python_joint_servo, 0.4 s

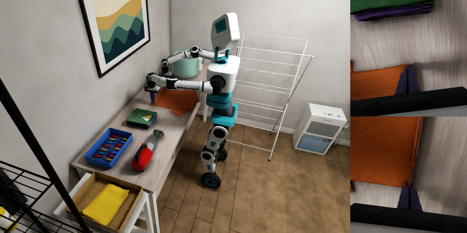R joints 94 15 -120 50 113 -71 -60, 610 -177 30, 0 0 -100, 100 1 0, 3. L joints 89 10 -107 46 101 -77 -54, 608 119 30, 0 0 -100, 100 1 0, 3. Torso joints 401. Base. Camera -136 1512 1111, 28 -73 -62, -94 -35 0
right.servo_j([1.646, 0.264, -2.095, 0.880, 1.966, -1.240, -1.054])
right.gripper.move(0.003)
left.servo_j([1.550, 0.166, -1.868, 0.807, 1.770, -1.343, -0.937])
left.gripper.move(0.003)
torso.move(0.401)
base.move(0.000, 0.000, 0.000)

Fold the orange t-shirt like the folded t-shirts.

right.servo_j([1.642, 0.260, -2.094, 0.870, 1.966, -1.241, -1.059])
right.gripper.move(0.018)
left.gripper.move(0.018)
